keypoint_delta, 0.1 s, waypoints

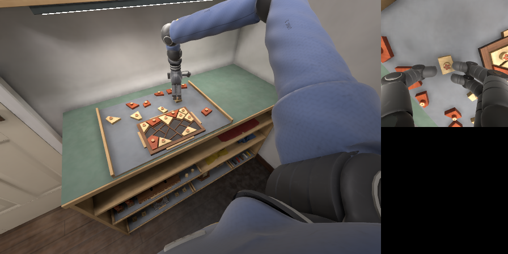R -84 554 806, 0 100 1, 2 1 -100, 29, tips 0 -27 159, 15 25 160, -15 25 160. Base. Camera 1435, 0 73 69, 100 0 0

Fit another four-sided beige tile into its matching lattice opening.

R501503499500500495498499504t500503500i500497500m500498500 B500500500
